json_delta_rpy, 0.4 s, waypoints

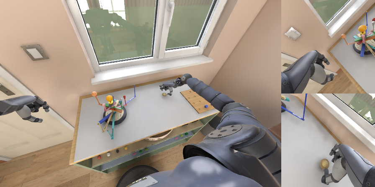R 543 -468 48, -2 13 -99, 96 29 2, 31, tips 16 15 107, 16 79 107, 7 44 74, -10 40 66, -21 39 59. L 501 252 270, 2 -1 -100, -94 33 -2, 20, tips 15 -22 125, 15 -72 126, 6 -43 74, -10 -40 66, -21 -39 60. Base. Head -26 46. Camera 123 -35 624, 63 -30 -72, -43 -90 0

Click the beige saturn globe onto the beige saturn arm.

{"right": {"position": {"x": 0.9, "y": -1.7, "z": -3.4}, "rotation": {"roll": -6.4, "pitch": -1.9, "yaw": 11.4}, "grip": 0.33, "thumb": {"thumb_x": -0.1, "thumb_y": 0.0, "thumb_z": -0.1}, "index": {"index_x": -0.6, "index_y": 0.0, "index_z": 0.5}, "middle": {"middle_x": 0.0, "middle_y": 0.0, "middle_z": 0.1}, "ring": {"ring_x": 0.0, "ring_y": 0.0, "ring_z": 0.1}, "little": {"little_x": 0.2, "little_y": 0.0, "little_z": 0.1}}, "left": {"position": {"x": -0.1, "y": 0.1, "z": 0.0}, "thumb": {"thumb_x": 0.1, "thumb_y": 0.7, "thumb_z": 0.0}, "index": {"index_x": -0.2, "index_y": -0.3, "index_z": -0.1}, "middle": {"middle_x": -0.1, "middle_y": -0.2, "middle_z": 0.3}, "ring": {"ring_x": 0.0, "ring_y": 0.0, "ring_z": -0.3}, "little": {"little_x": 0.2, "little_y": 0.1, "little_z": 0.0}}, "head": {"pan": -0.2, "tilt": 0.0}}
